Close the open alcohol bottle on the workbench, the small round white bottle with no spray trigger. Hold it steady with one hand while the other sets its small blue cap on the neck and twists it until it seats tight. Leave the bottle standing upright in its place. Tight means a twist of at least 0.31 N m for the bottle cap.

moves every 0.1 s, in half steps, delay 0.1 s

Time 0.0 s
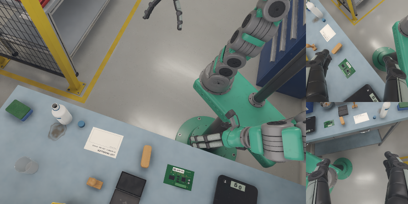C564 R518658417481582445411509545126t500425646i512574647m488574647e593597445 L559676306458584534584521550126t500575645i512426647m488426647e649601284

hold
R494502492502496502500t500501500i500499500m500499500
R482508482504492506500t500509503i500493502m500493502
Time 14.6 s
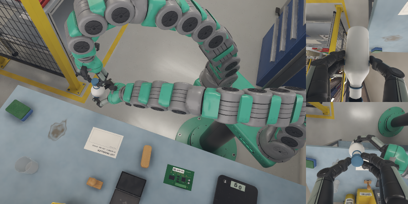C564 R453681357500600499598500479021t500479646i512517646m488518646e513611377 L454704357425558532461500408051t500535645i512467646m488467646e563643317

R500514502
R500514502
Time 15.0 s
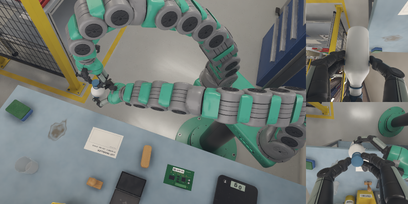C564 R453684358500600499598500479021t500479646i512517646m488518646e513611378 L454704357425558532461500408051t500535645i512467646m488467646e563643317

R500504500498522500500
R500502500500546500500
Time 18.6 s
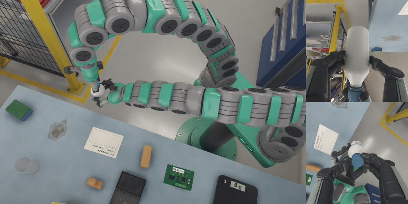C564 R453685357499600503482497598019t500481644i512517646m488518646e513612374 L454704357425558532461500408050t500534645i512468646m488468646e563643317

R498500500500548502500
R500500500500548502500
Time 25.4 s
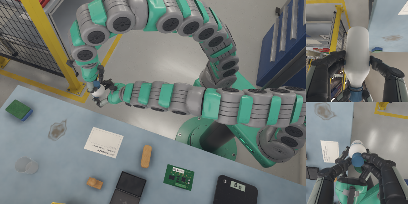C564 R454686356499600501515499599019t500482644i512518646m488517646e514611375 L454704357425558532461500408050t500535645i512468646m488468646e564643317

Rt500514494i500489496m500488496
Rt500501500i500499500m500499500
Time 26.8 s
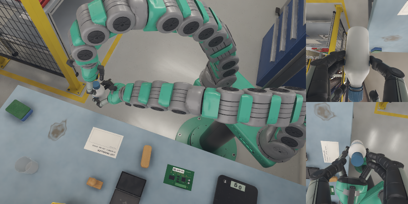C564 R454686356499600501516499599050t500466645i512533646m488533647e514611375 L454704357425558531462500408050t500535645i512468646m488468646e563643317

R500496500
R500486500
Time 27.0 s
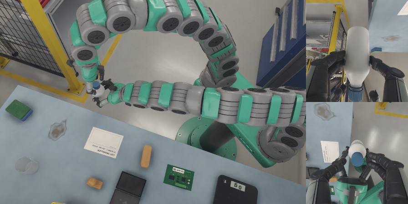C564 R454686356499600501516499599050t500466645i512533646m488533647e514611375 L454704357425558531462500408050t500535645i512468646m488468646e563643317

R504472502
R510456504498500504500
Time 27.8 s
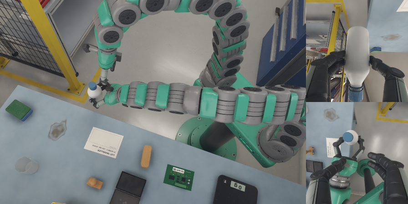C564 R469673362482598495515508599050t500466645i512533646m488533647e542597383 L449704354425559531462500408050t500535645i512468646m488468646e561646320

R564484522494500516500 L450500478500494500500
R558484520494500516500 L436496472498494500500e454522536
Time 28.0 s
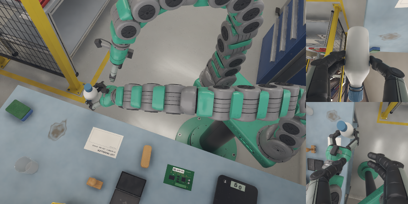C564 R475671363477597493515511598050t500466645i512533646m488533647e548595385 L446704353425559530463501407050t500535645i512468646m488468646e559648321

R548488514494500512500 L428498468498492500500e442522528
R536490510496500508500 L426502468498492500500e436530518
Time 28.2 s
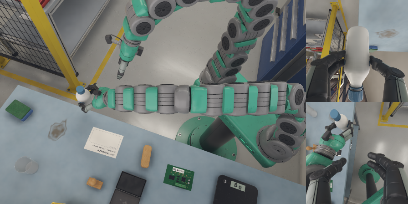C564 R481670365470595490514514598050t500466645i512533646m488533647e559593388 L438704349425559529465500406050t500535645i512468646m488468646e554650325

R522496508498500504500 L424500466498494500500e434538508
R510496504500500502500 L430502470500494500500e438544498
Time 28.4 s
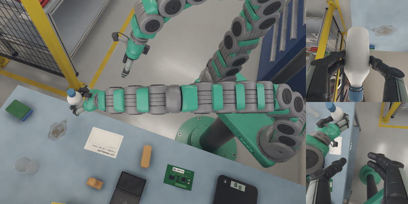C564 R484669367468594489514516598050t500466645i512533646m488533647e566592390 L430704346425560526467500406050t500535645i512468646m488468646e547654328

L434506470500494502500e440550490
L440518474500494502500e446556484
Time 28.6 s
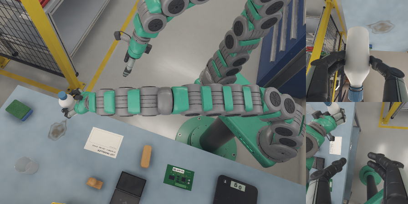C564 R485669367467594489513516598050t500466645i512533646m488533647e568592391 L422704343424561525469500405050t500535645i512468646m488468646e540659328

L452544480e456566484
L466556486
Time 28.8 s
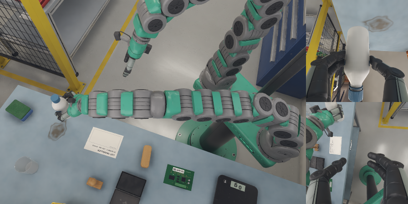C564 R485669367467594490513516598050t500466645i512533646m488533647e568592391 L415708340424561523471499404050t500535645i512468646m488468646e531669326

L484556490500498502500
R500498500 L496544498
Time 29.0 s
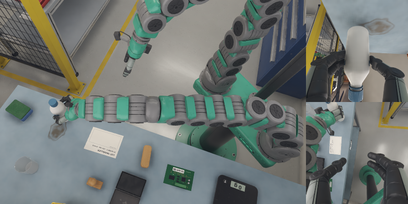C564 R485669367467594489513516598050t500466645i512533646m488533647e567592391 L413715338424561523471499404050t500535645i512468646m488468646e530674325

L500532500
R500500500 L502516500
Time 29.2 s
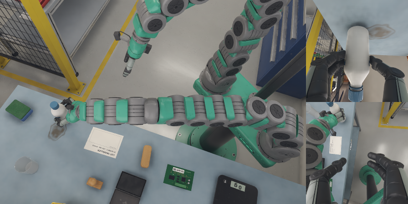C564 R485669367468594489513516598050t500466645i512533646m488533647e567592391 L413718339424560522471499404050t500535645i512468646m488468646e530675325

L500504500
hold
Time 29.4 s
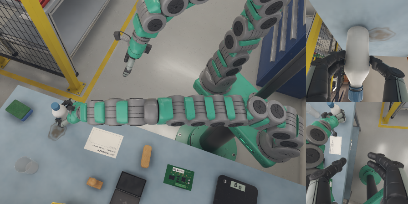C564 R485669367468594489513516598050t500466645i512533646m488533647e567592391 L413719339423560522471499404050t500535645i512468646m488468646e530675325

hold
hold
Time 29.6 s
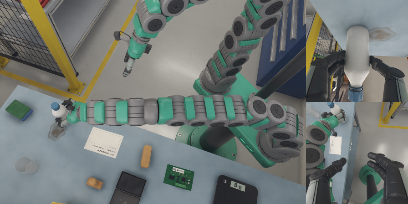C564 R485669367468594489513516598050t500466645i512533646m488533647e567592391 L413719339423560522471499404050t500535645i512468646m488468646e530675325

hold
hold
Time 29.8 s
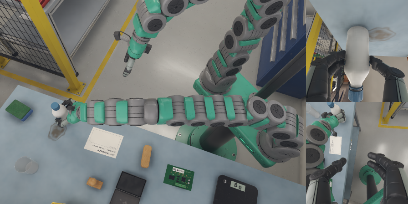C564 R485669367468594489513516598050t500466645i512533646m488533647e567592391 L413719339423560522471499404050t500535645i512468646m488468646e530675325

L502502500
hold
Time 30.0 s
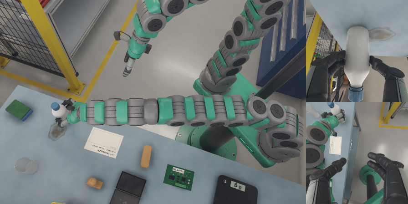C564 R485669367468594489513516598050t500466645i512533646m488533647e567592391 L413719339423560522471499404050t500535645i512468646m488468646e530675325

hold
Lt500474493i500520496m500520495
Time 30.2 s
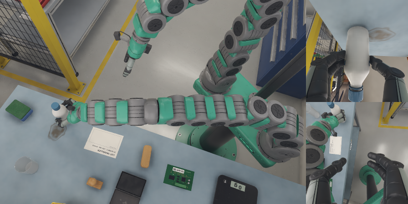C564 R485669367468594489513516598050t500466645i512533646m488533647e567592391 L413719339423560522471499404050t500535645i512468646m488468646e530675325

Lt500490498i500508499m500508499
Lt500501500i500499500m500499500
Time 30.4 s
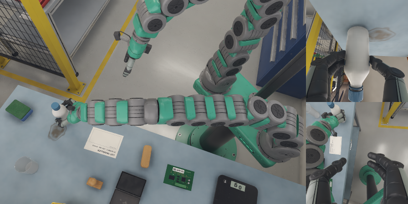C564 R485669367468594489513516598050t500466645i512533646m488533647e567592391 L413719339423560522471499404050t500535645i512467646m488468646e530675325

Lt500501500m500499500
Lt500501500i500498500m500498500
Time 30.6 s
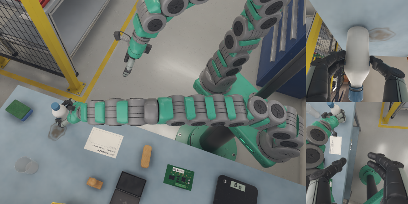C564 R485669367468594489513516598050t500466645i512533646m488533647e567592391 L413719339423560522471499404053t500537645i512467646m488467646e530675325

Lt500501500i500498500m500498500
Lt500504500i500494500m500494500
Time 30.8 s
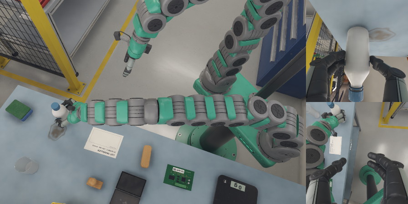C564 R485669367468594489513516598050t500466645i512533646m488533647e567592391 L413719339423560522471499404055t500537645i512466646m488466646e530675325

Lt500511500i500489500m500489500
Lt500516500i500485500m500485500
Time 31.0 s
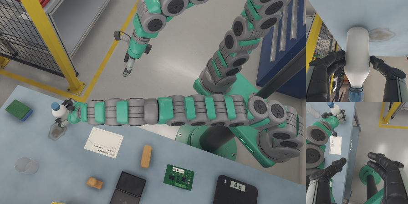C564 R485669367468594489513516598050t500466645i512533646m488533647e567592391 L413719339423560522471499404059t500539645i512463646m488463646e530675325

Lt500511500m500488500
hold
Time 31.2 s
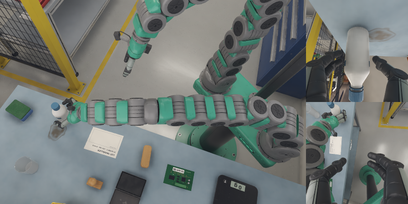C564 R485669367468594489513516598050t500466645i512533646m488533647e567592391 L413719339423560522471499404082t500551645i512452646m488452647e530675325

hold
hold
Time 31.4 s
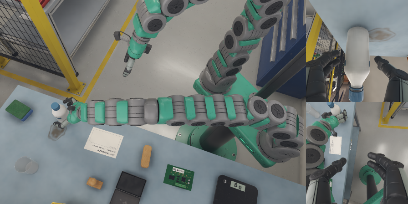C564 R485669367468594489513516598050t500466645i512533646m488533647e567592391 L413719339423560522471499404085t500552645i512450646m488450646e530675325

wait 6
L508494496
L516486494
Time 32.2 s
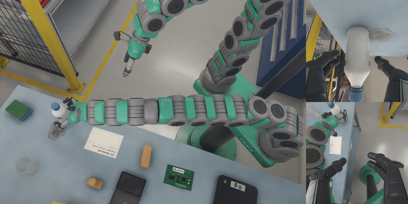C564 R485669367468594489513516598050t500466645i512533646m488533647e567592391 L413719339423560522471499404085t500552645i512450646m488450646e531673325

L530474490
L540470488
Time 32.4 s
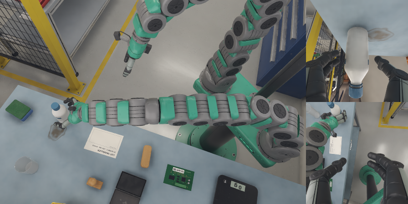C564 R485669367468594489513516598050t500466645i512533646m488533647e567592391 L415718338423560522472499404085t500552645i512450646m488450646e532671324

L550458484
L556458484
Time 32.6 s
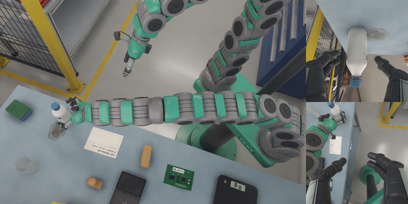C564 R485669367468594489513516598050t500466645i512533646m488533647e567592391 L419714337423559522472499404085t500552645i512450646m488450646e536663322

L554456484
L548462486
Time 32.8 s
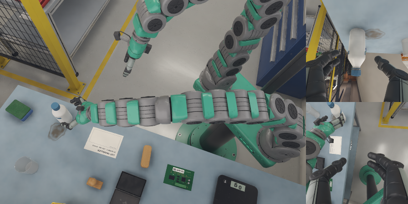C564 R485669367468594489513516598050t500466645i512533646m488533647e567592391 L426710335423559522472499404085t500552645i512450646m488450646e541654319

L534472488
L522480492
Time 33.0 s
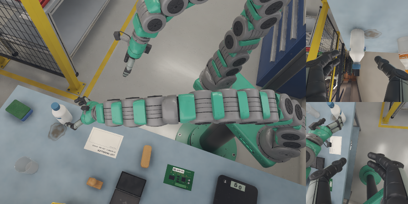C564 R485669367468594489513516598050t500466645i512533646m488533647e567592391 L431706333423559522472499404085t500552645i512450646m488450646e546648317

L510490496
L502494498
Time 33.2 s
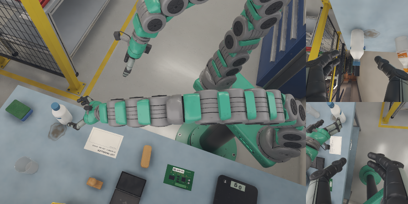C564 R485669367468594489513516598050t500466645i512533646m488533647e567592391 L434703332423560522471499404085t500552645i512450646m488450646e549644315

L500498498
hold
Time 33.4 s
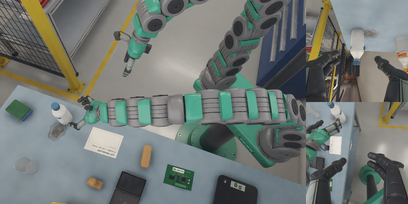C564 R485669367468594489513516598050t500466645i512533646m488533647e567592391 L434703332423560522471499404085t500552645i512450646m488450646e549644315

hold
hold
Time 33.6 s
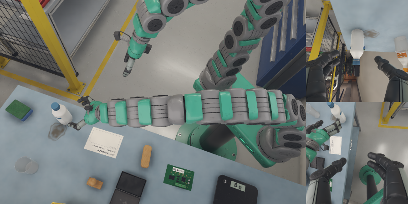C564 R485669367468594489513516598050t500466645i512533646m488533647e567592391 L434703332423560522471499404085t500552645i512450646m488450646e549644315

hold
hold
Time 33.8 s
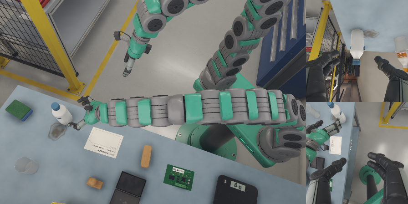C564 R485669367468594489513516598050t500466645i512533646m488533647e567592391 L434703332423560522471499404085t500552645i512450646m488450646e549644315

hold
hold
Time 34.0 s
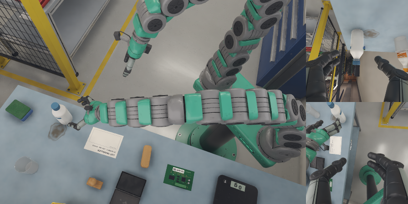C564 R485669367468594489513516598050t500466645i512533646m488533647e567592391 L434703332423560522471499404085t500552645i512450646m488450646e549644315

hold
hold
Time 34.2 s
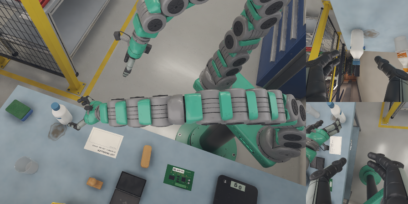C564 R485669367468594489513516598050t500466645i512533646m488533647e567592391 L434703332423560522471499404085t500552645i512450646m488450646e549644315

done
